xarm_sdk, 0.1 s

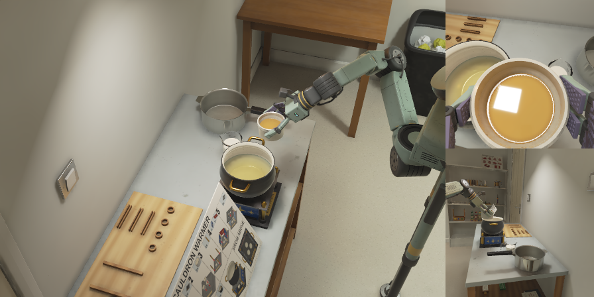R 679 157 282, 62 31 -72, 42 -91 -4, 91. Base. Camera 147 1339 1506, 36 -59 -72, -86 -51 -1
arm.set_servo_cartesian([678.5, 157.0, 281.6, -177.0, -43.8, 22.5])
arm.set_gripper_position(645)
base.move(0.0, 0.0, 0.0)

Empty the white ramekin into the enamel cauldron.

arm.set_servo_cartesian([670.5, 203.8, 280.6, -175.8, -42.0, 14.1])
arm.set_gripper_position(566)
